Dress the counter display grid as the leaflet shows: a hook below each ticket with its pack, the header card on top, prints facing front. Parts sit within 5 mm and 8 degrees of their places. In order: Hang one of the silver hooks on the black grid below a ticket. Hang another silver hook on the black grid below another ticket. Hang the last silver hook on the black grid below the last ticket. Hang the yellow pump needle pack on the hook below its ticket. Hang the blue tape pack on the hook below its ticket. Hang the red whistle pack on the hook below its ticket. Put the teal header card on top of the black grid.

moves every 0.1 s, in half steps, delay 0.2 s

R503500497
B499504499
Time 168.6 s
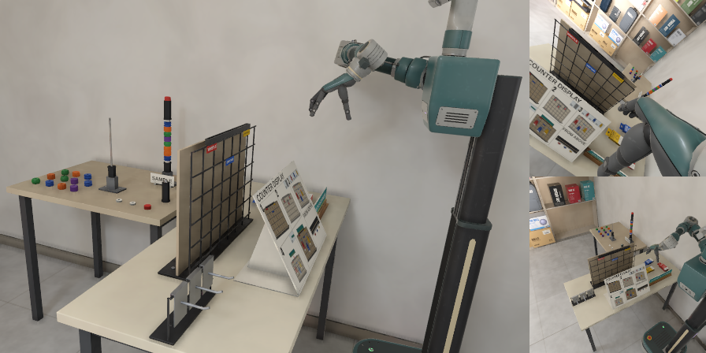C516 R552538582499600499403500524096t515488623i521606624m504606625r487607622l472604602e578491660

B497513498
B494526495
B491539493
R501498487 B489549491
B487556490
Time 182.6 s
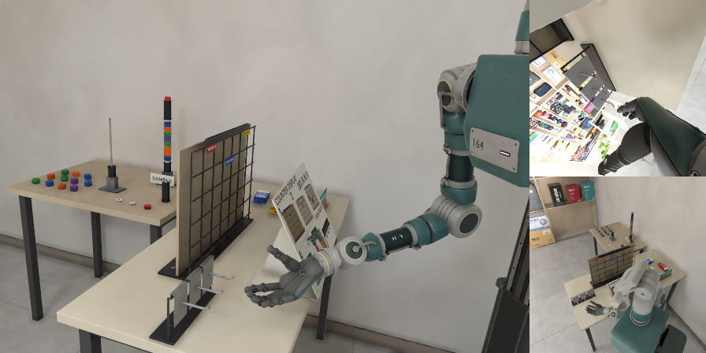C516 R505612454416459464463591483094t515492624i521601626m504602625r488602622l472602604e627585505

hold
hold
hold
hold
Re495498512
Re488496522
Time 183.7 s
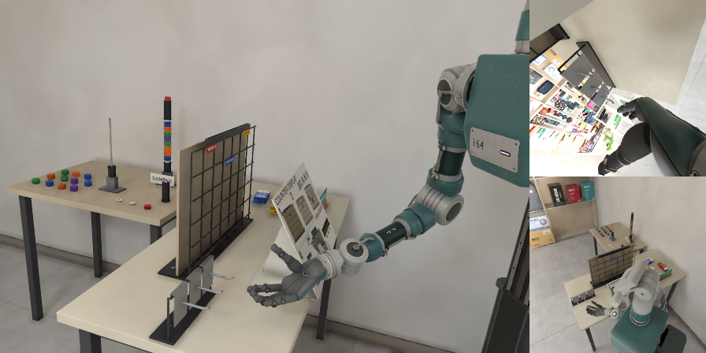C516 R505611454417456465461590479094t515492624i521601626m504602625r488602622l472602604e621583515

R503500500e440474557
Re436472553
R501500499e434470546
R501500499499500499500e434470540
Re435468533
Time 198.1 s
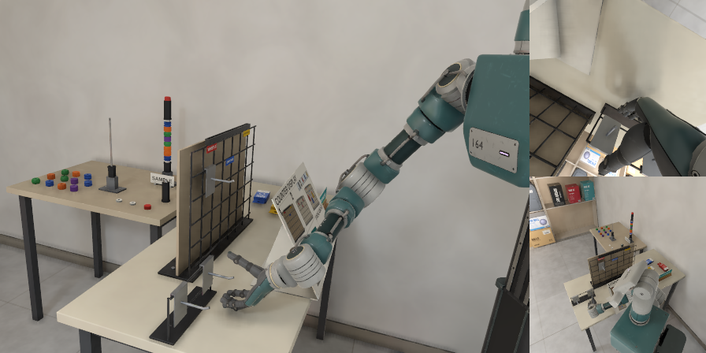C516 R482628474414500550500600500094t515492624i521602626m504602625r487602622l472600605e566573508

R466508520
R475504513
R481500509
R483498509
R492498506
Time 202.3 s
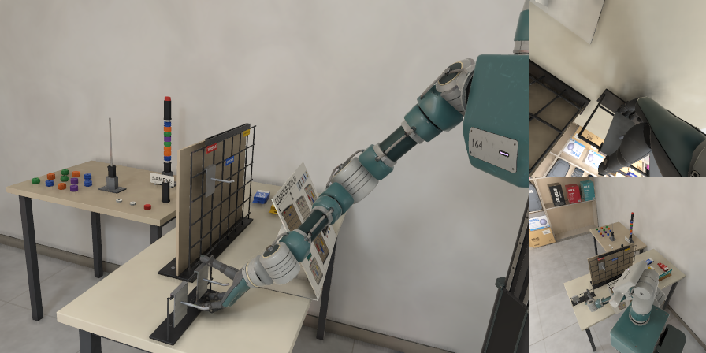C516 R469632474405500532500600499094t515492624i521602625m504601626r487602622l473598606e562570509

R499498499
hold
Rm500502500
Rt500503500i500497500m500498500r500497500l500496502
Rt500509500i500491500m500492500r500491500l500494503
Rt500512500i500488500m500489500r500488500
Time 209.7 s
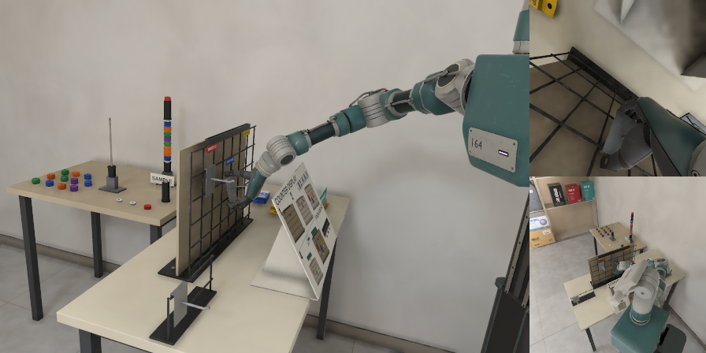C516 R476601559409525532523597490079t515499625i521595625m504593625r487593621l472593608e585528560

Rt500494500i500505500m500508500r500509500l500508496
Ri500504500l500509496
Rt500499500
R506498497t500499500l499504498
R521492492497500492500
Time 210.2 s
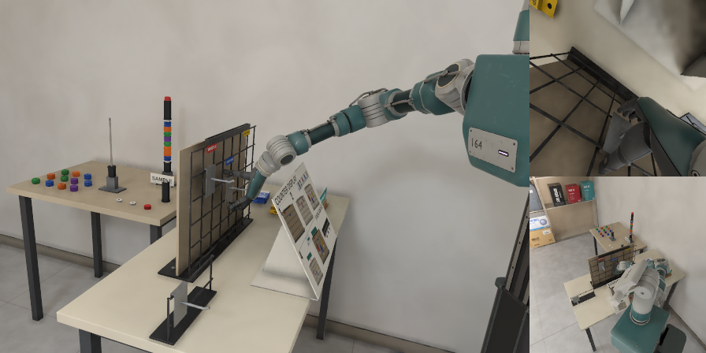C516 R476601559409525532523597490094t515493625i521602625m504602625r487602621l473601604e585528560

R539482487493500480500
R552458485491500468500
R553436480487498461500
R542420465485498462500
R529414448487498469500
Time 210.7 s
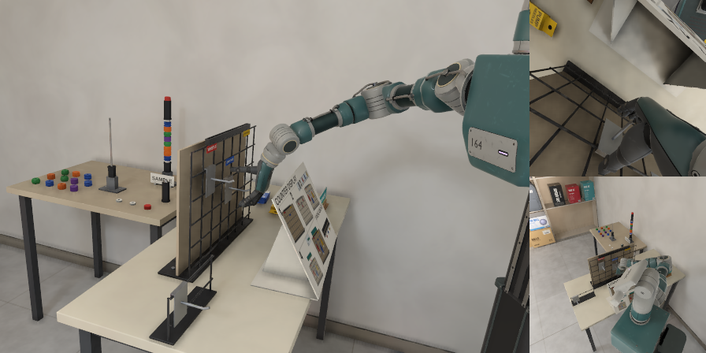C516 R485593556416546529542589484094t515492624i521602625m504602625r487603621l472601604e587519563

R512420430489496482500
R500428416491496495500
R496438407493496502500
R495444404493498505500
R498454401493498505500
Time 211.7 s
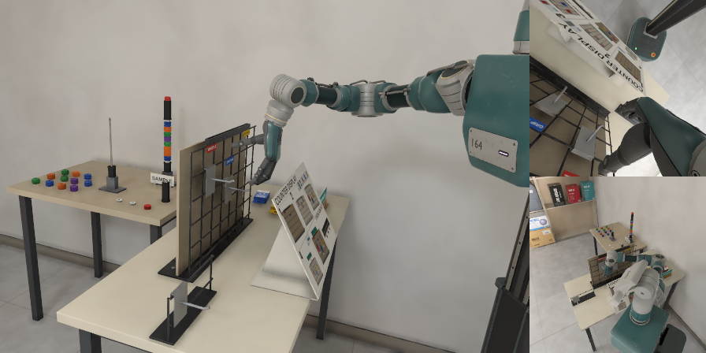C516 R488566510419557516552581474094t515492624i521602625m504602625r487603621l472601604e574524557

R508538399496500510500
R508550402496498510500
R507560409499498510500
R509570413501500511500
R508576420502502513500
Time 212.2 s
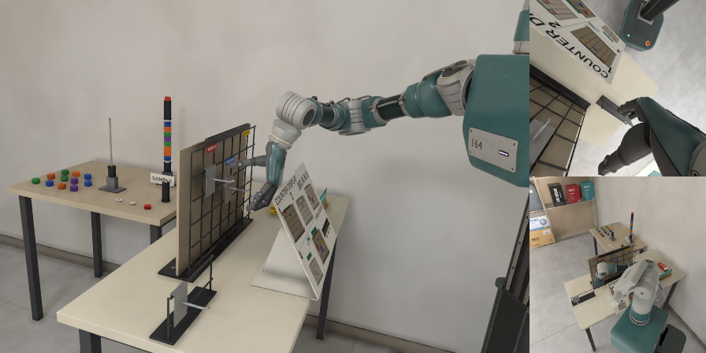C516 R489576483415551514546584472094t515492624i521602625m504602625r487603621l472601604e563538545

R508582426502502513500
R505586432505502513500
R504588433508502515500
R501592436509502517500
R499594439511504518500
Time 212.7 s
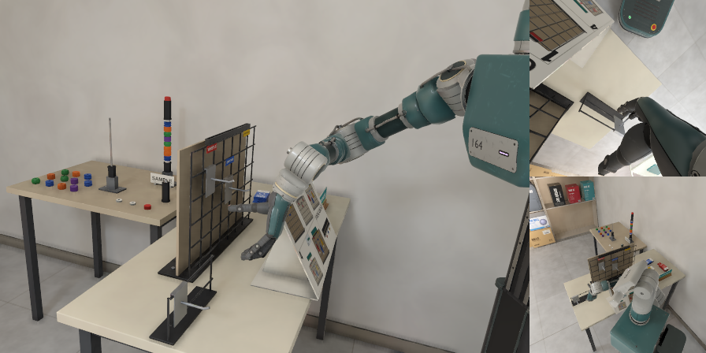C516 R489598463410539518534590474094t515492624i521602625m504602625r487603621l472601604e560555530

R492594441515506522500
R484592440520506526500
R476578443525506529500
R469558450527508530500
R473532464522506523500
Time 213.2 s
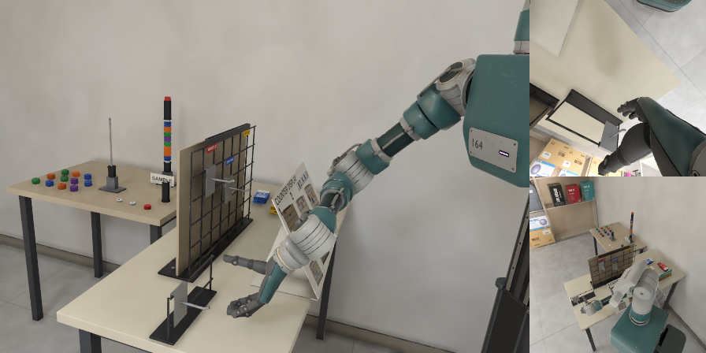C516 R486622447405515527512599489094t515492624i521602625m504602625r487603621l472601604e559569506

R481512480515504516500
R488502495
hold
hold
hold
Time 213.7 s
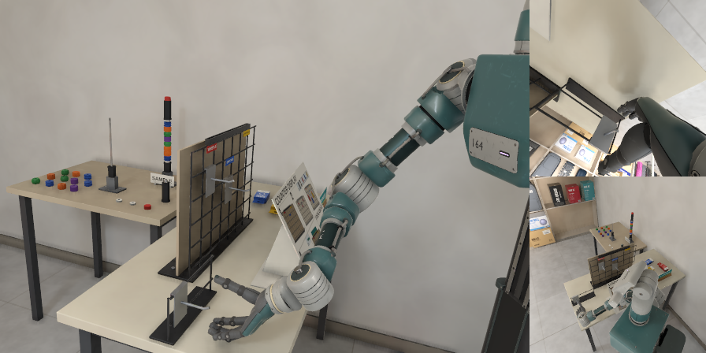C516 R481625442405499531499600500094t515492624i521602625m504602625r487603621l472601604e558572493

R483504504
R462512509
R447516514
R443518515
R447514517
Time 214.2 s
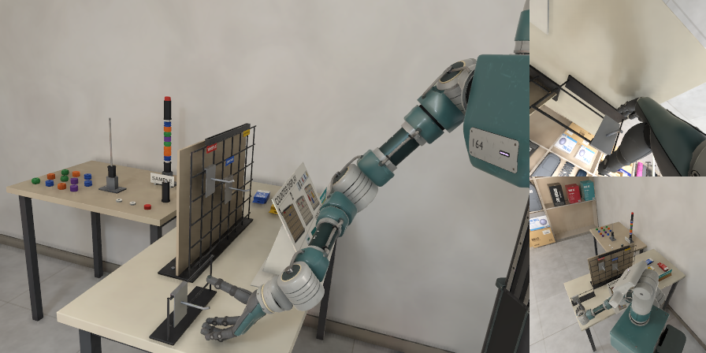C516 R474628444405499531499600500094t515492624i521602625m504602625r487603621l472601604e556570490

R455510513
R465506512
R475504507
R479500505
R480498507
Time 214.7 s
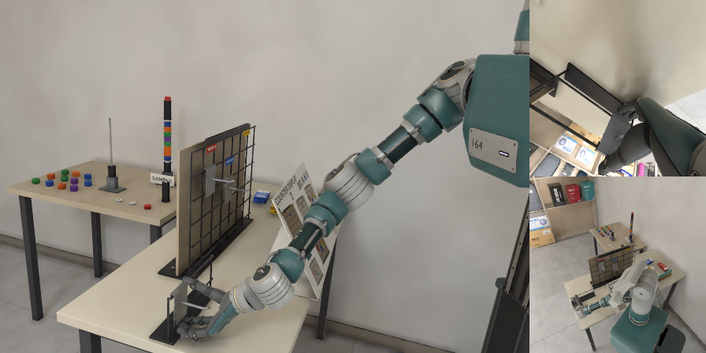C516 R462631448405500531499600500094t515492624i521602625m504602625r487603621l472601604e553568485

R489498503
hold
hold
Rt500503500i500497500m500497500r500496500l500497501
Rt500508500m500492500r500491500l500493503
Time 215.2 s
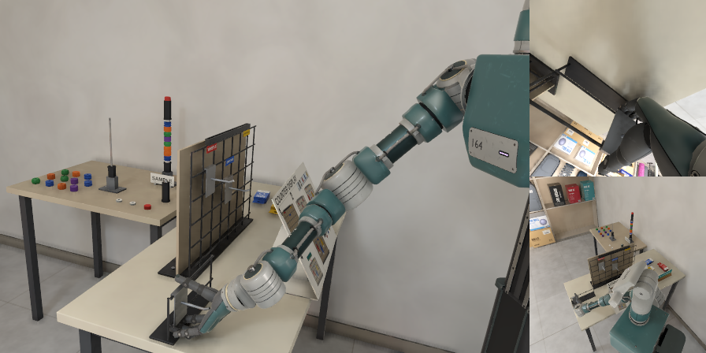C516 R459631449405500531500600500094t515492624i521602625m504602625r487603621l472601604e552567484

Rt500511500i500501500m500488500r500487500l500490504
Rt500511500i500502500m500488500r500489500
Rt500502500i500495500m500501500r500499500l500502499
Rt500506501i500490501m500503500r500498500
Rt499513501i500490501m500501500r500497500
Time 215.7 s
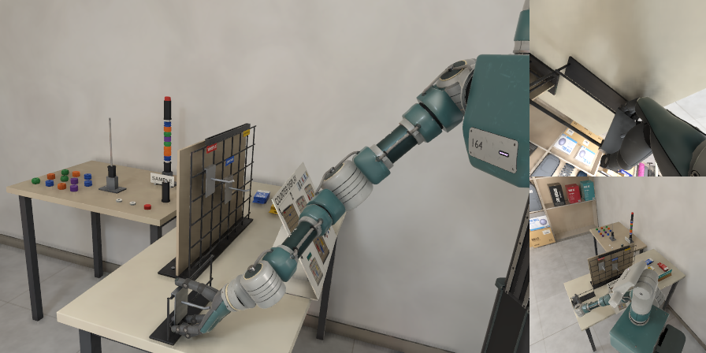C516 R459631449405500531500600500078t516502624i521600626m504590625r487592621l473588610e552567484

Rt500515501i500494501l499503499
R503498500499500499500t500516500i500493501m500496500r500496501l499501500
R504498498495500490500
R508496497492500479500l500502499
R511492497490500466500t501515500
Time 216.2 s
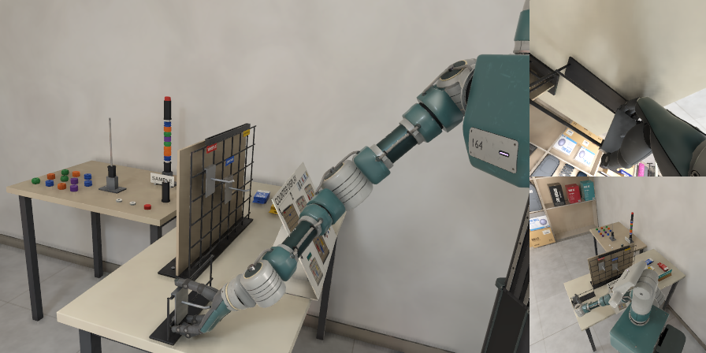C516 R459631449405503531503600499073t515503625i521596626m504589625r487592622l472589609e552567485

R513490495488500460500r500497500
R511490494488500462500
R510488495490500469500
R503480497492500482500
R497468500
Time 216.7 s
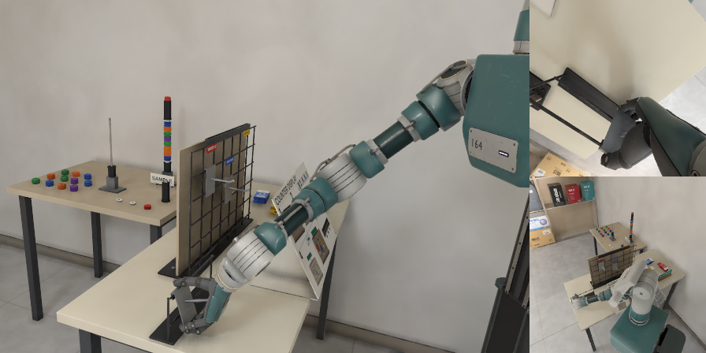C516 R462630448411536529534593489073t516504625i521596626m504589625r487592622l473587610e548563489

R508458497
R522450493500500500500
R529434494497498500500
R525418499493496499500
R520404502490494499500
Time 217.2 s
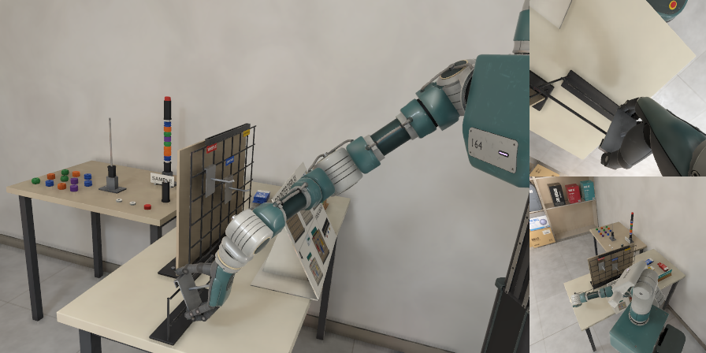C516 R465618447412539527537592487073t516504625i521596625m504589625r487592622l473587610e547561496

R513396504487494499500i499491501r500496500
R507392504486494501500
R503394503484494499500
R497394500486494498500
R490394502487494499500
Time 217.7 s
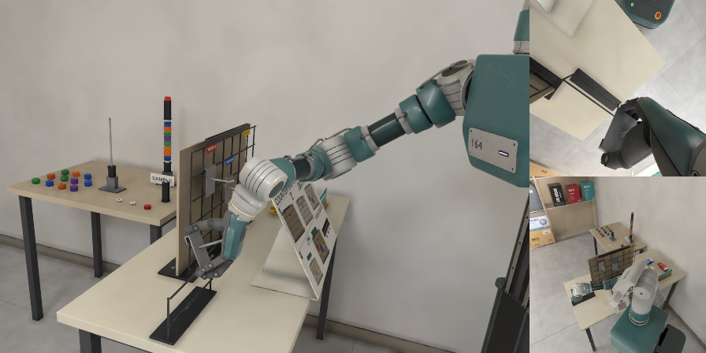C516 R468592448411543517539589477072t516504625i521596625m504589625r487591621l473587610e546554509

R483402506489496501500
R479416514
R480440517497500500500
R484464518
R492484512t500514500r501496500
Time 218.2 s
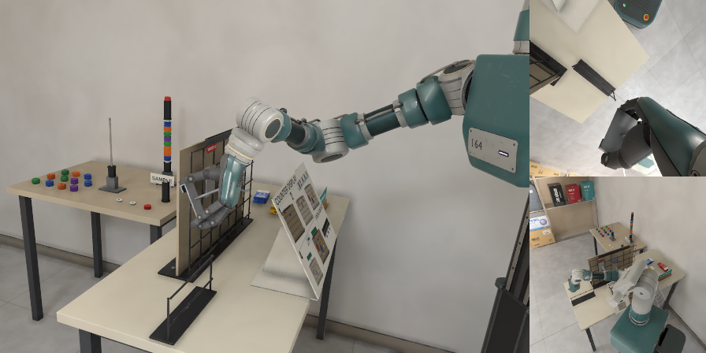C516 R463568451411545510541587472072t516504625i521596625m504588625r487590621l473588610e541545512

R500494503501500501500
hold
hold
hold
B499497500
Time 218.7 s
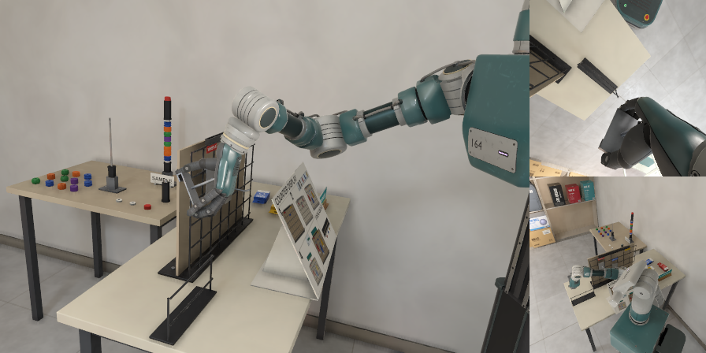C516 R462567452411545510541587472072t516504625i521596625m504588625r488589621l473588610e541544513

B496492500
B493485500
B490479500
B487474500
B485469501
B483465501
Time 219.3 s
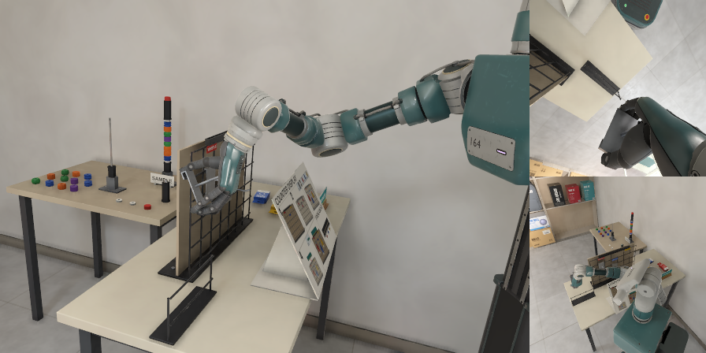C516 R464567459411545510540587472072t516504625i521596625m504588625r488589621l473588610e544544522

B481460501
B479457500
B477453500
B476450501
B475448501
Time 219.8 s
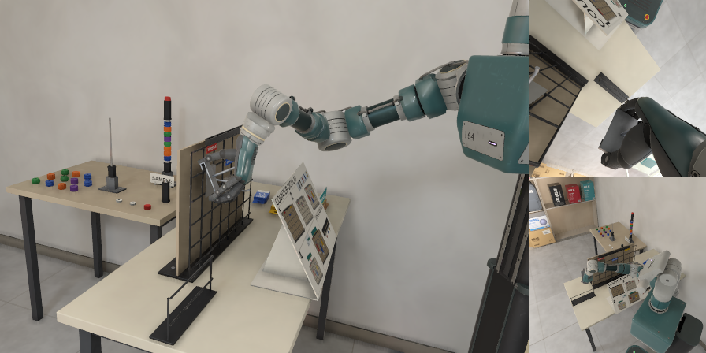C516 R472567481411545510541587472072t516504625i521596625m504588625r488589621l473588609e552544545

B474447501
B474446501
R503498497i500491501r499498500 B474446501
B474446501
B474447500
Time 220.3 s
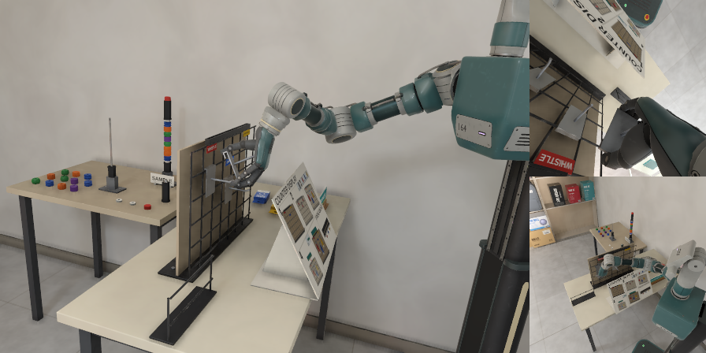C516 R482567511411545510541587472072t516504625i521596625m504588625r488589621l473588609e561544575

B475449501
B477452501
B478455501
B480458500
B482462500
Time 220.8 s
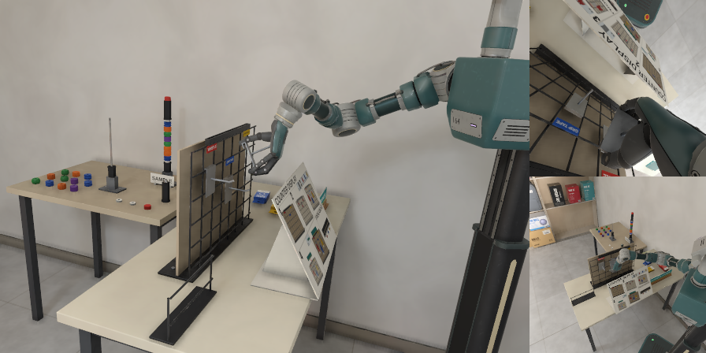C516 R491567539411545509541587472072t516504625i521595625m504588625r487589621l473589609e570544603

B484466500
B486471501
B488476501
B491482500
B494488500
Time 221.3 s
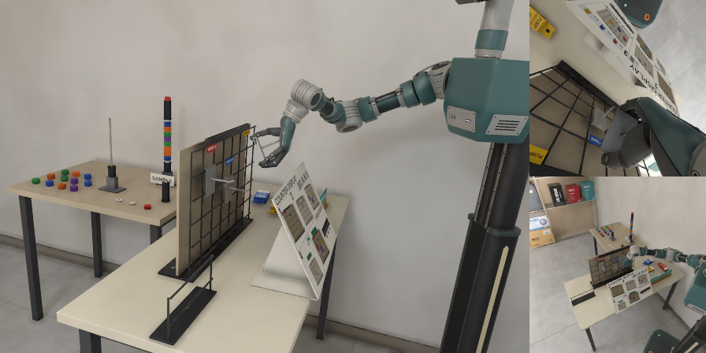C516 R498567559411545509541587472072t516504625i521595625m504588625r487589621l473589609e576544621

B497494500
hold
hold
hold
hold
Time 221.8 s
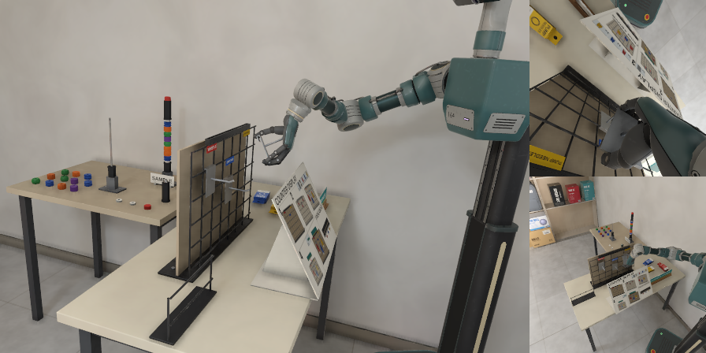C516 R499567563411545509541587472072t516504625i521595625m504588625r487589621l473589609e577544625

hold
R497498519504502501500
R490500537510506501500
R489512557516508504500
R492526568520510505500
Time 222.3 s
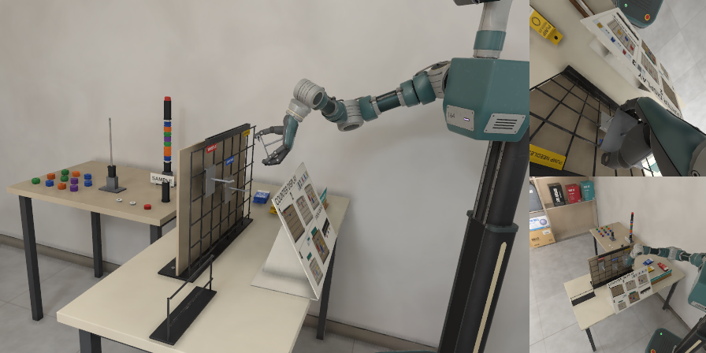C516 R498567566411544511540588474072t516504625i521595625m504588625r487589621l473589609e578543627

R498536571521512503500
R502536564520510502500
R504528547514508502500
R504518528510506501500
R503508511
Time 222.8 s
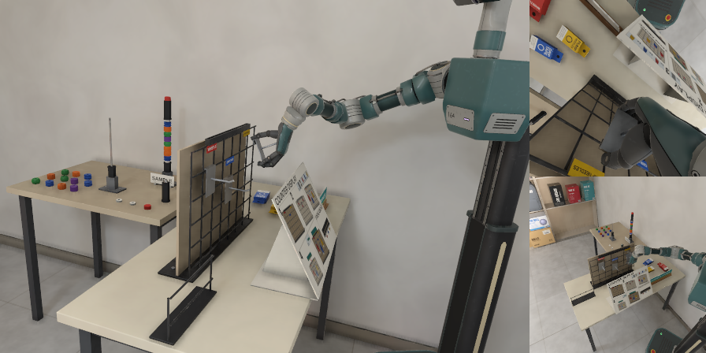C516 R496575585411538526536592486072t516504625i521595625m504588625r487589621l473589609e581544633

hold
hold
hold
hold
R485500502504508498500
R466502507510516498500
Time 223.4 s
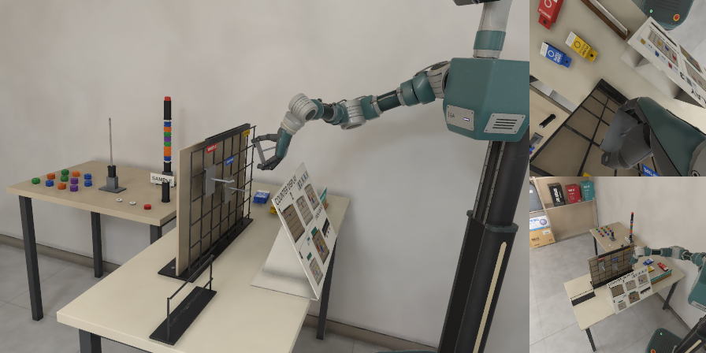C516 R497576588412537529535593488072t516504625i521595625m504588625r487589621l473589609e582544634

R459502506511518497500
R463504505510516495500
R473504506
R485508505
R497514503
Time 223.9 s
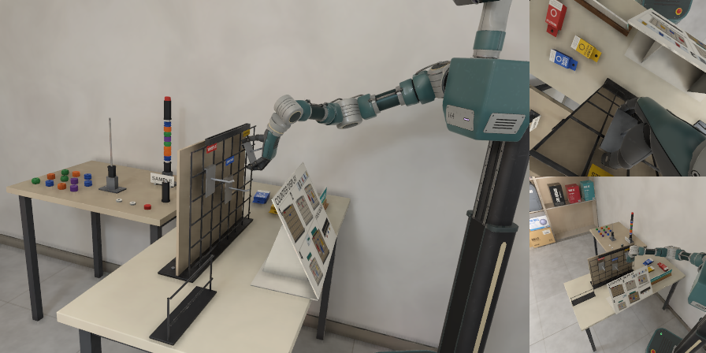C516 R487578590418537543537592491072t516504625i521595625m504588625r487589621l473589609e576542623

R506518497500500503500
R507518495505502510500
R504514496506500517500
R501510499507500520500
R500508500505500518500
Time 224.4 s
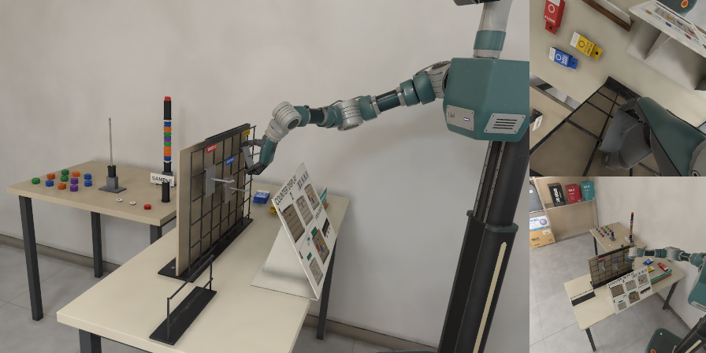C516 R487582590416530544531595493072t515504625i521596625m504588625r487589621l473589609e577544623

R501502499503500511500
hold
Rt499513500r501499501
hold
Rt500510500i500494501r501499500l500501500
Rt500503500i500498500r500499500
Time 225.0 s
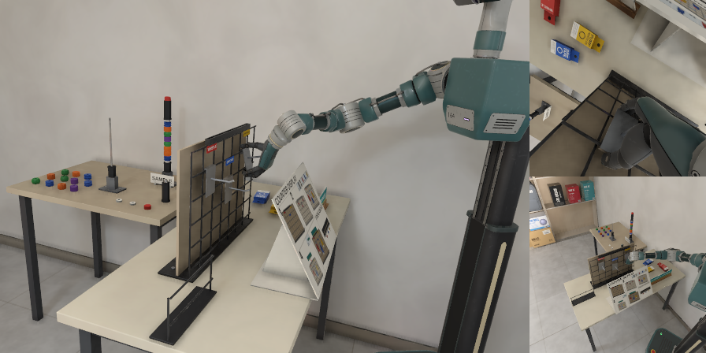C516 R486583590413522545522597495072t515504625i521595625m504589625r488589622l473590609e578546624

Rt500499500i500501500m500501500r499500499
Rt500499500i500501500m500502500r499501500l500501500
Rt500499500i500502500m500503500r500502500l500502499
Rt500498500i500502500m500503500r500503500l500502499
Rt500494500i500505500m500507500r500507500l500507497
Rt500491500i500506500m500510500r500510500l499511496
Ri500503500r500509500
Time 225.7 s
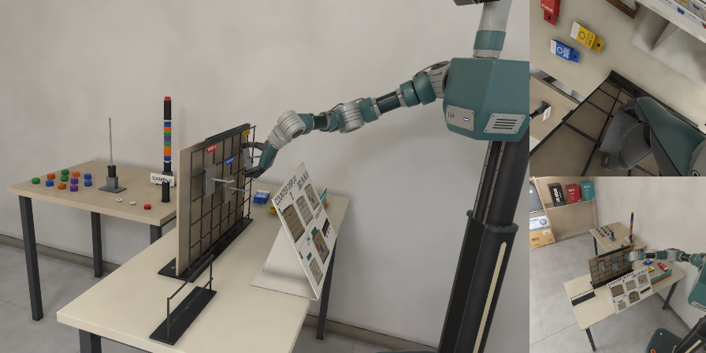C516 R486583590414522545522597495080t515501625i521600625m504592625r487592621l473589609e578546624

Ri500498501l499507497
R506498497499500499500t500499500
R522492493497500489500
R542480487493500478500r501500500
R553454483488500465500
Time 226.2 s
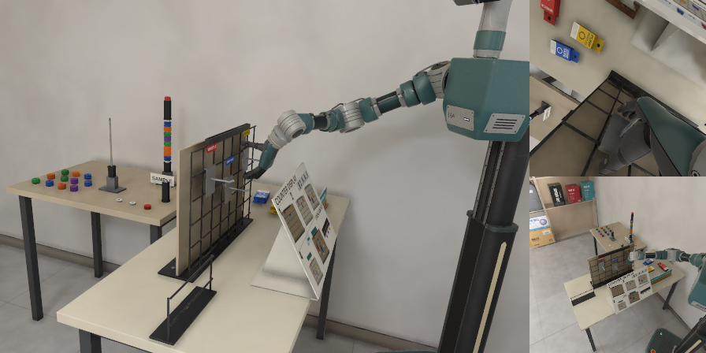C516 R487583590414524545524597495094t515492624i521602625m504601625r487602621l472601604e578546624

R554434485484500458500
R551434498472502469500
R546454512458504486500
R542478528451508504500
R537496536448512515500
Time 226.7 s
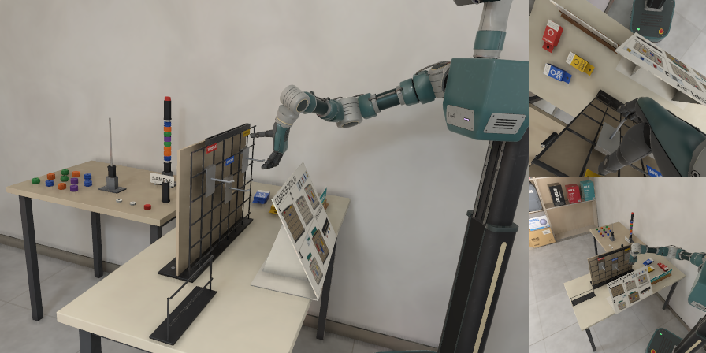C516 R500571587425554537549584478094t515492624i521602626m504601625r488602621l472601604e579542631

R533506538447518517500
R531510537448520512500
R527514538449524508500e579526559
R525516541449528505500
R523520543452532499500
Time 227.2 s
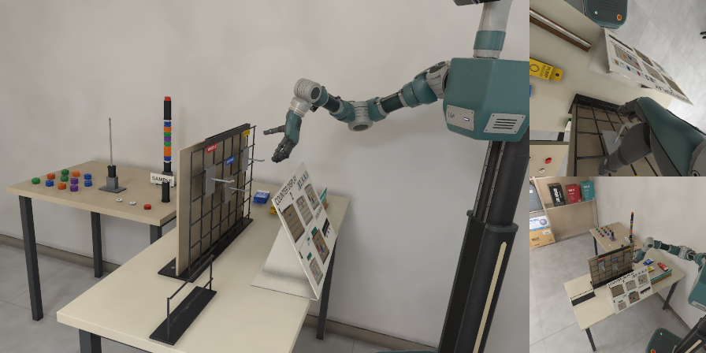C516 R509572597423560520534567434094t515492624i521602626m504601625r488602621l472601604e599549650

R522524544455534496500
R519528547460538493500
R516532547463542490500
R514534547467546489500
R511538548471548487500e541522502
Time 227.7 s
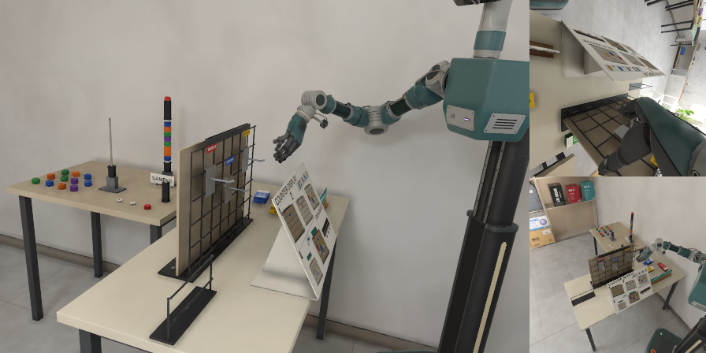C516 R515579610431570517508531405094t515492624i521602626m504601625r488602621l472601604e616552659

R508540548474548487500e534524496
R505542545477550487500e529524492
R503544544481554488500
R502546542487556488500
R502548542488556489500
